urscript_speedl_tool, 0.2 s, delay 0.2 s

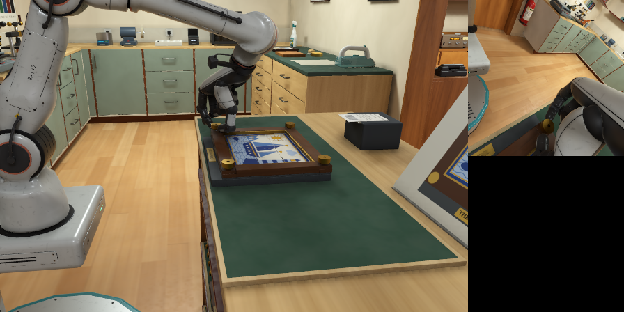R -44 303 987, 1 100 1, -61 0 80, 16, tips 25 40 154, 26 91 155, 9 64 89, -14 60 80, -32 59 73. Base. Camera 346, 0 36 93, 100 -1 0

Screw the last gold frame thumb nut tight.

speedl(in_tool([-0.001, -0.002, -0.025, 0.00, 0.00, 0.00]), a=5)
rq_move(225)
set_thumb([0.000, 0.000, 0.000])
set_index([0.000, 0.000, 0.000])
set_middle([0.000, -0.001, 0.027])
set_ring([-0.001, -0.004, 0.032])
set_little([0.002, -0.007, 0.014])
set_base([0.000, 0.000, 0.00])
